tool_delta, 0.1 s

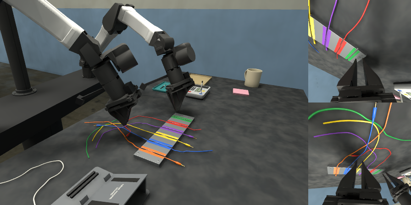R -90 314 562, 49 87 6, 19 -17 97, 13. L 93 320 688, 40 89 -22, -19 32 93, 17. Camera 361, 1 40 92, 100 -2 0

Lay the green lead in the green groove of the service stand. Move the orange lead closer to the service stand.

R502498492491504477508 L510544476483503475519
